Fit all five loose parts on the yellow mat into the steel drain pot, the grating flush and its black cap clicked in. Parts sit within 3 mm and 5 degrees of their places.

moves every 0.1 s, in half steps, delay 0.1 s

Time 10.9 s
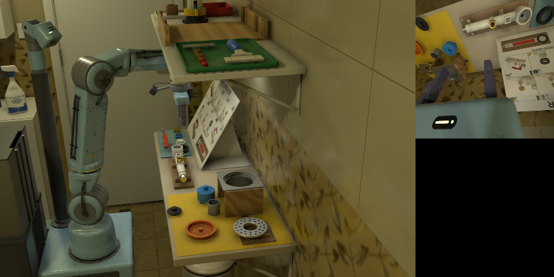C523 R474651655500600500485500599072e415595598

hold
R500506500
R500520500e500518500
R500536500e500536500
R500546500e500544500
R500548500e500542500
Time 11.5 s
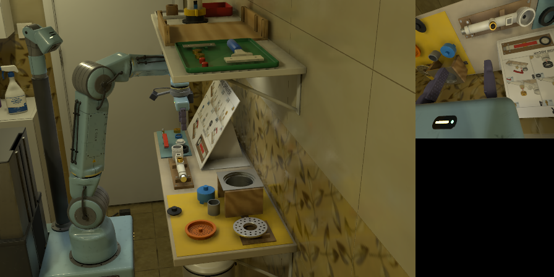C523 R473655655500600500485500599072e415599598

R500544500e500542500
R500534500e500542500
R500516500e500528500
hold
hold
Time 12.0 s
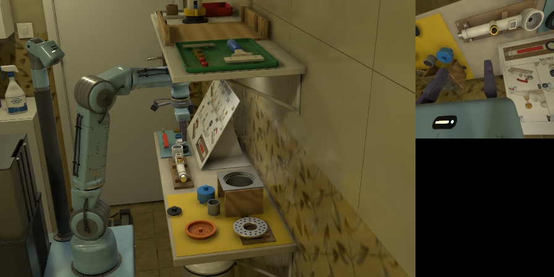C523 R474665655500600500485500599072e415609598

hold
R500502500
R500502498500500500480
R505504488
R513510473
R524520449
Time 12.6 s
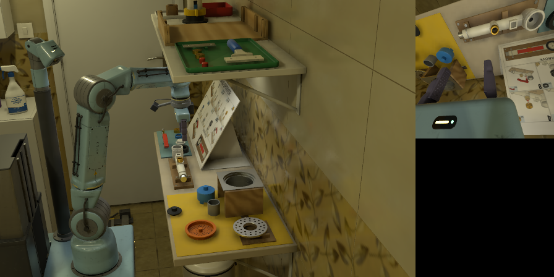C523 R474665654500600500485500599062e414609598

R532528422
R538532410500498500500
R540534406
R540534406
R540532406
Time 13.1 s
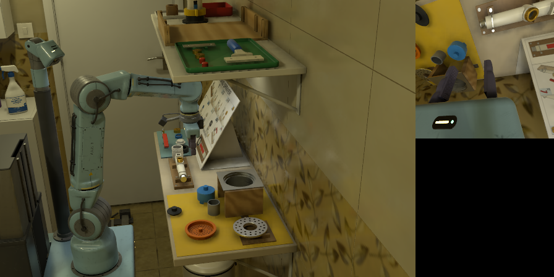C523 R483673633500600500484500599052e412609595

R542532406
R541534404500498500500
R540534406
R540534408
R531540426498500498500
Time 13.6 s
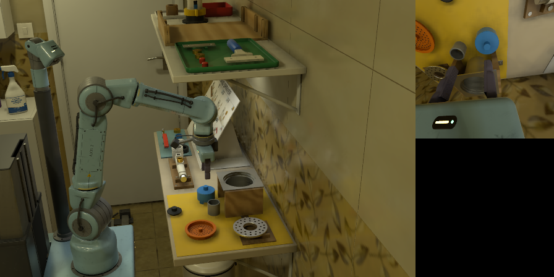C523 R494682608499600501483499598052e417609591

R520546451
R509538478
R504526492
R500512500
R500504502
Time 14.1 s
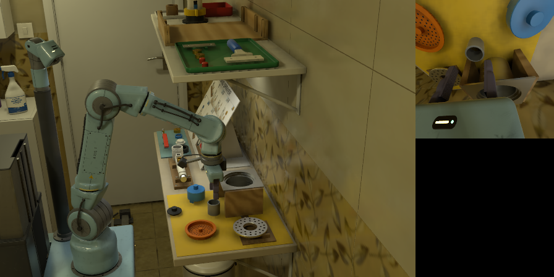C523 R499692596500600500483500598052e423611588

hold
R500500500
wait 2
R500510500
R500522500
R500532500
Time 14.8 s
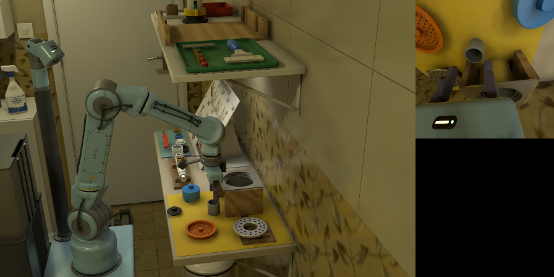C523 R499693596500600500483500598052e424611588

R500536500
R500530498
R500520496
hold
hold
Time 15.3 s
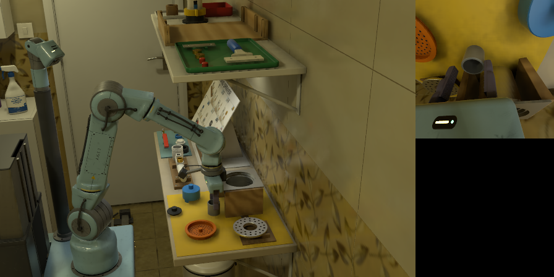C523 R499701596500600500483500598052e427612587

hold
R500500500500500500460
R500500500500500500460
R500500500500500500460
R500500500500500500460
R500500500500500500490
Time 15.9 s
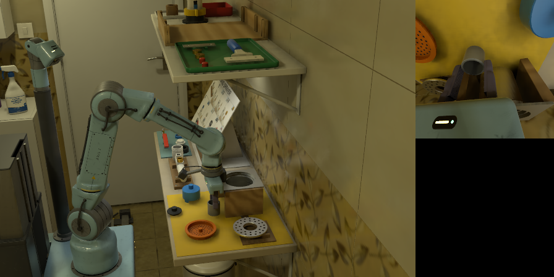C523 R499701596500600500483500599040e427612587

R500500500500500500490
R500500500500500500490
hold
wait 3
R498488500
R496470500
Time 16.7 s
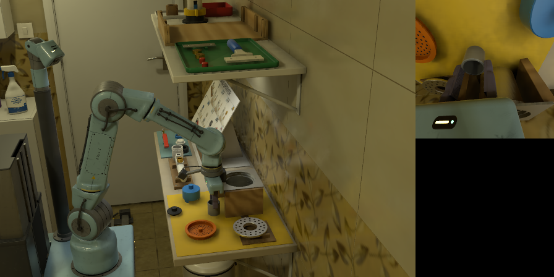C523 R499701596500600500483500599038e427612587

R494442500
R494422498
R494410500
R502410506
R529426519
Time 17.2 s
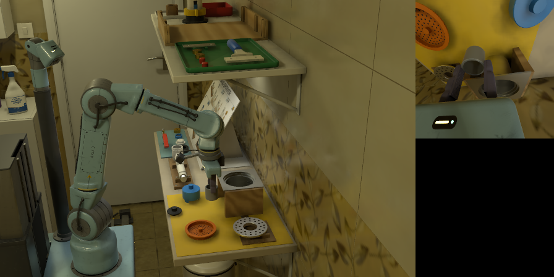C523 R498687596501600500483500599038e419610589

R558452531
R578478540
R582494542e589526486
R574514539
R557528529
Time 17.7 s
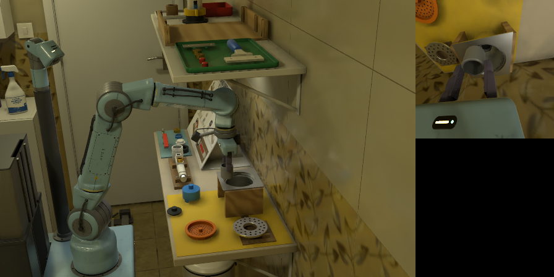C523 R512672604500600500483500598038e433613587

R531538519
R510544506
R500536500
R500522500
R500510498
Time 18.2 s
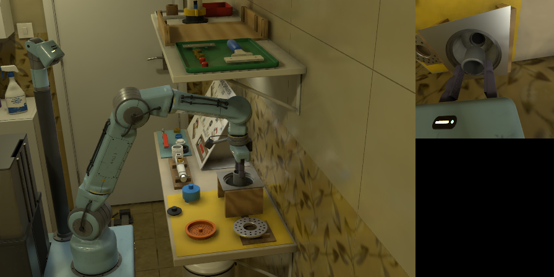C523 R520681608500600500483500599038e442617587

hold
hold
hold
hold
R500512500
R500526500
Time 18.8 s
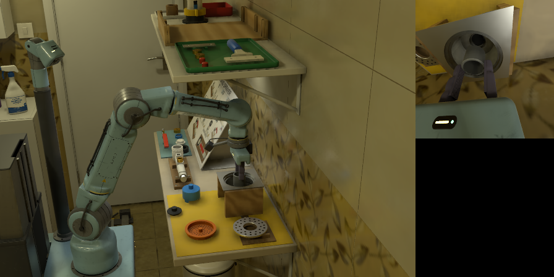C523 R520683608500600500483500599038e442617587

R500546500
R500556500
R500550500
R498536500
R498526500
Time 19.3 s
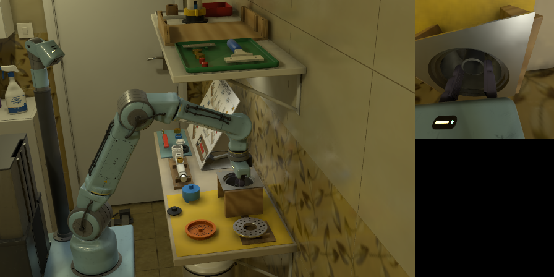C523 R520695608500600500483500598038e445618586

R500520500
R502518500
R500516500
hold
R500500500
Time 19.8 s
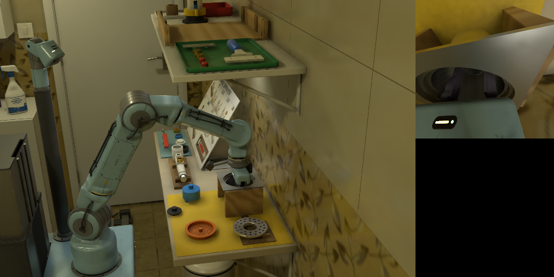C523 R520700608500600500483500598038e447619586

R500500500
hold
hold
R500500500500500500510
R500500500500500500507
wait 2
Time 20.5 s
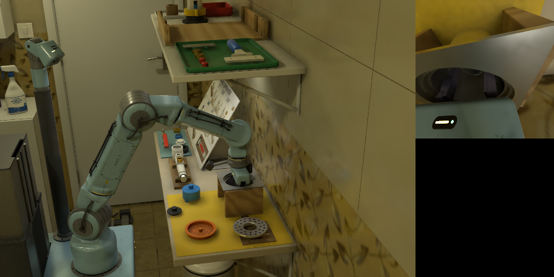C523 R520700608500600500483500598046e447619586

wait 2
R500488502
R498474504
R498448504
R496428502
R480428505
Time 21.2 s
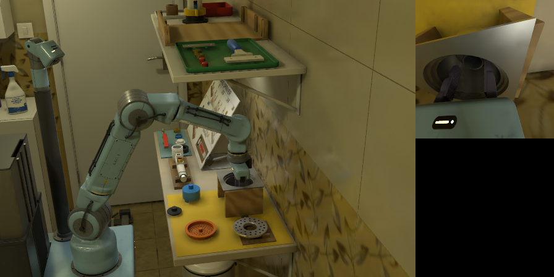C523 R520694609500600500483500598046e445618587

R460442508500500500483
R435470515
R415498520
R407510522
R405510523
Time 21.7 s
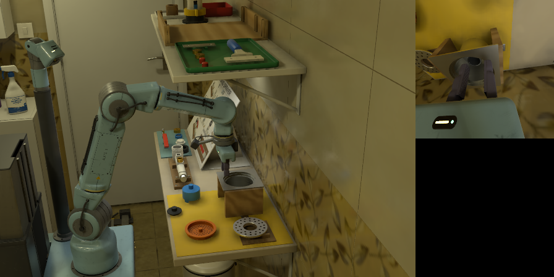C523 R506682612501600500483500598029e430612590

R405508523
R411510520
R433518515
R458526510
R482526505
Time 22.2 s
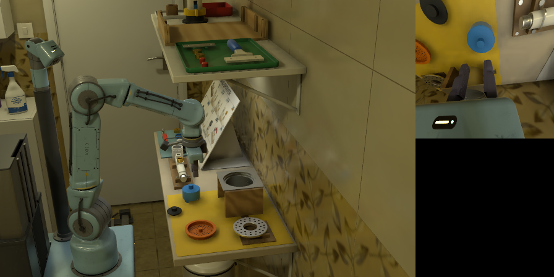C523 R484685617501600500483500599029e409608594

R494520500
R500510500
hold
hold
hold
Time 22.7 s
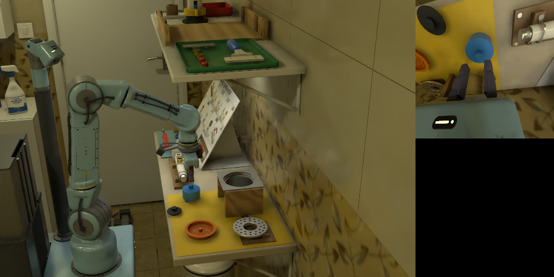C523 R480690618500600500483500598029e408608594

hold
R500510500
R502522500
R502532498
R502534496
R500528496
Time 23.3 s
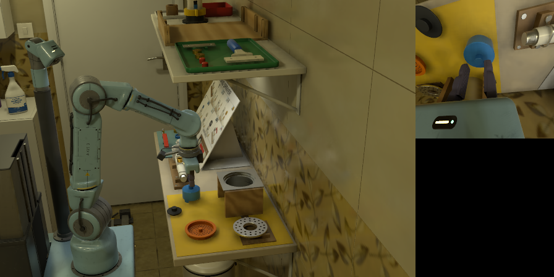C523 R481695617500600500483500598029e410609594

R502518498
R500508498
hold
R500500500
R500500500500500500472
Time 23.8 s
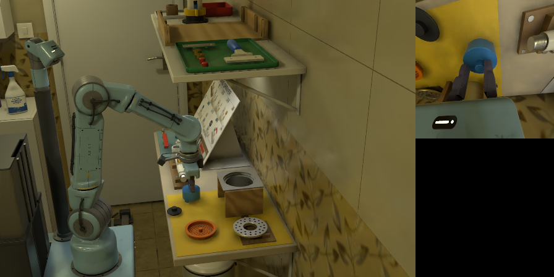C523 R481698617500600500483500599029e412609594

hold
hold
hold
hold
hold
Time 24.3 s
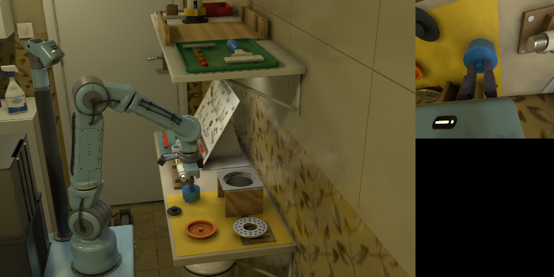C523 R481698617500600500483500598015e412609594

hold
hold
R500484500
R502462500
R504434498
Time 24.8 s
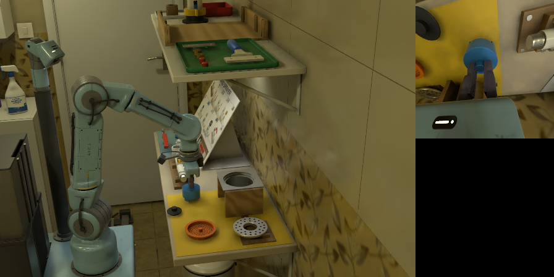C523 R481696617500600500483500599014e412609594

R512414497
R532410490
R557420483
R579444476
R595462471
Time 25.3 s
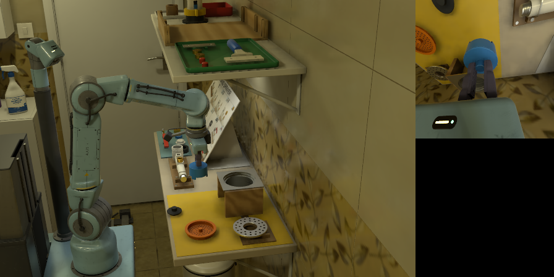C523 R488676615501600500483500598014e410608593

R603476467
R601482467e597524471
R597492469e593530474
R585506474
R553530487
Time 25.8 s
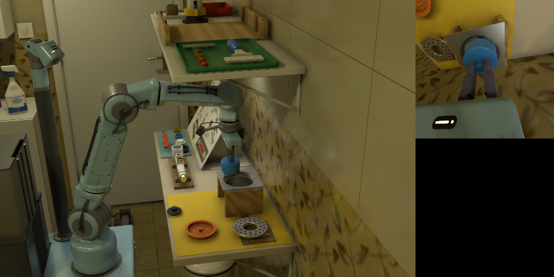C523 R514669607500600500483500598014e434614588

R520546493
R502540498
R500526500500500500500
R500512500
hold
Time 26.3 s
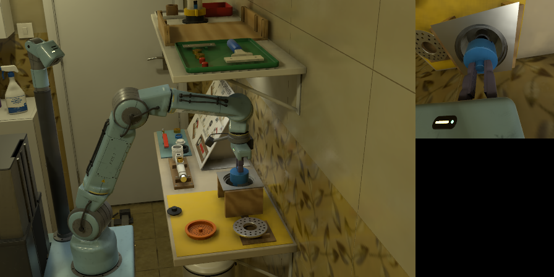C523 R520678605500600500482500598014e441617586

hold
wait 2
R500514500
R500530500
R500550500
R500560502
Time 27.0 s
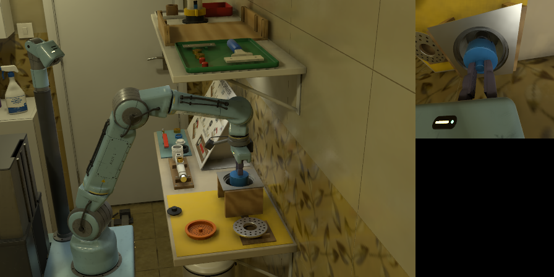C523 R520681605500600500483500598014e442617586

R500556502
R500542500
R500528500
R500520500
hold
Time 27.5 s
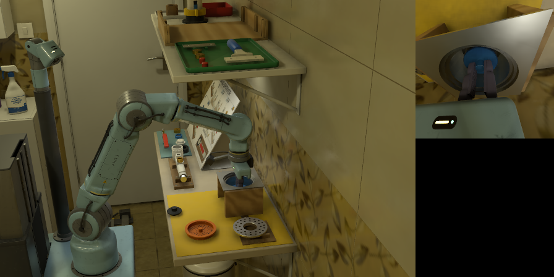C523 R520694605500600500483500598014e445618586

hold
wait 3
R500502500500500500510
hold
hold
hold
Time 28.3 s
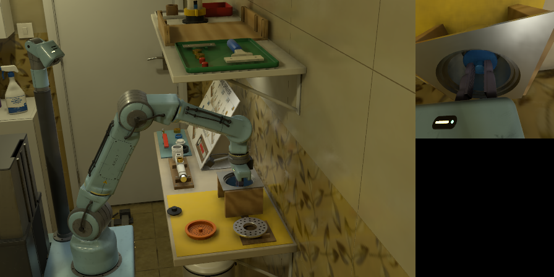C523 R520695605500600500482500598023e445619586

hold
hold
R500486502
R500472504
R500446504
R496428496
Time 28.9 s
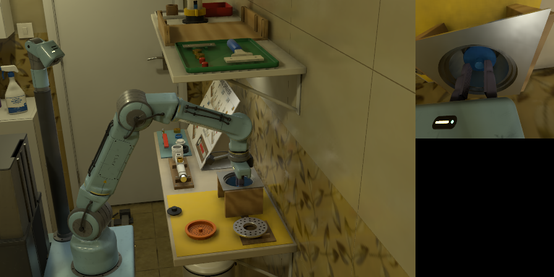C523 R520693606500600500482500598025e444618586

R474444469
R451476438
R438496421
R438502421
R438506423
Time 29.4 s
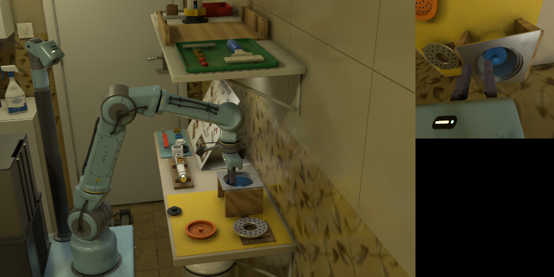C523 R513682597500600500483500598025e432613585

R436506421
R438508421
R442516425
R451536438
R462554454
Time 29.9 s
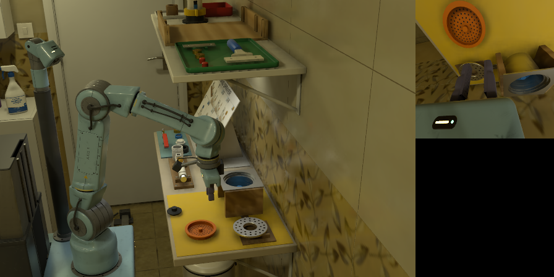C523 R495684573500600500482500598025e417610585

R477560473
R489552486
R498536496
R500522500
R500510500
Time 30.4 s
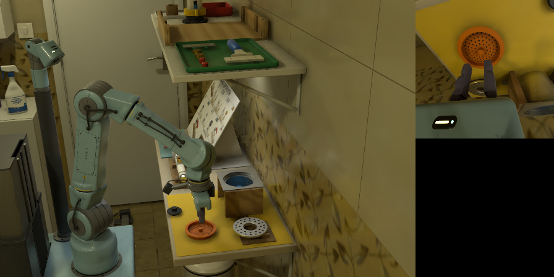C523 R489698566500600500482500598025e418610584

hold
hold
hold
hold
R500510502
R500522502
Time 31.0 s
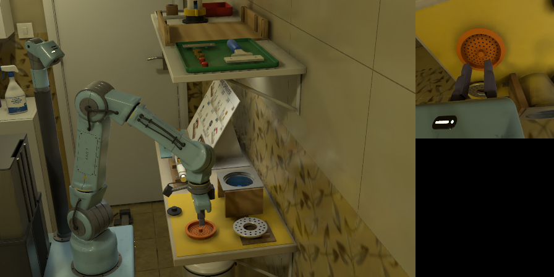C523 R489699566500600500483500598025e419610583

R498532500
R498536498
R500528498
R500518498
R500508498
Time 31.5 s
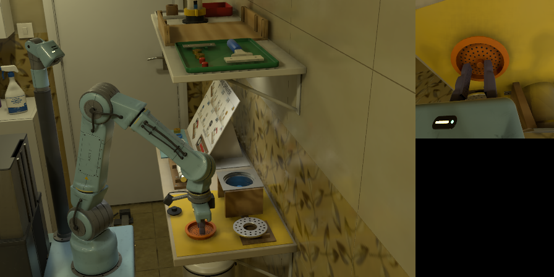C523 R489707566500600500482500598025e422611582

R500504498
hold
R500500500500500500476
hold
hold
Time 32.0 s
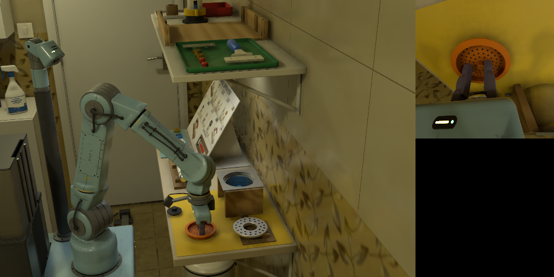C523 R489708566500600500483500598019e423611581

hold
hold
hold
hold
hold
R500484500
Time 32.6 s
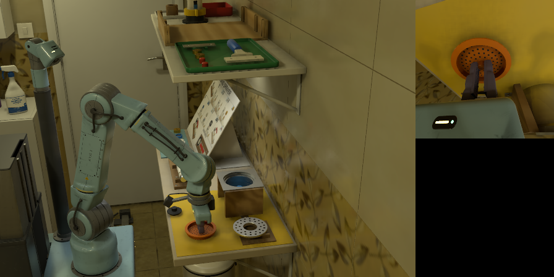C523 R489708566500600500482500598010e423611581

R500466500
R500440502
R504420506
R517412521
R532418539
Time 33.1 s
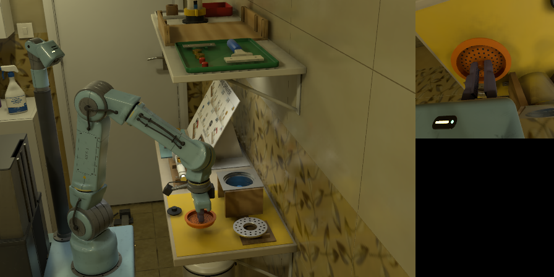C523 R490696566500600500483500598010e417610584

R547440556
R557460569
R564472577
R564476577e552512490
R564480575
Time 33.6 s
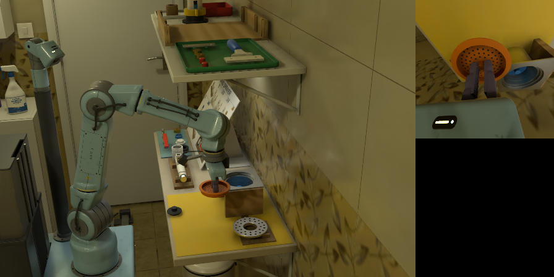C523 R502680582500600500482500598010e422611585

R564482575
R560486575
R555496569
R536520544
R517538521
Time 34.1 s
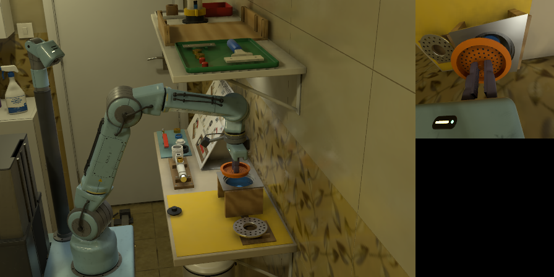C523 R518676602500600500483500598010e439616585

R504536504
R502522500
R500510500
hold
hold
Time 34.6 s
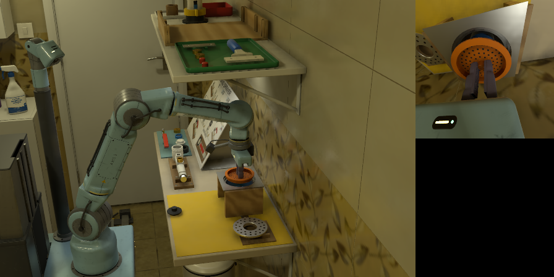C523 R521683605500600500482500598010e443617586

hold
hold
R500512498
R498524500
R498528500
R500524500
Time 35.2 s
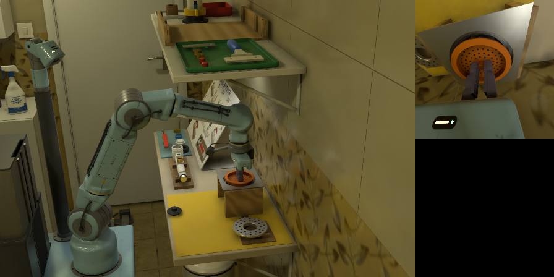C523 R521686605500600500483500598010e443618585

R500520500
R500516500
hold
hold
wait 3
R500502500500500500510
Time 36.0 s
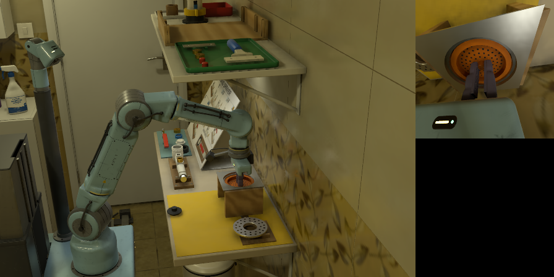C523 R521690605500600500482500598010e444618585

hold
hold
hold
hold
hold
R500488502
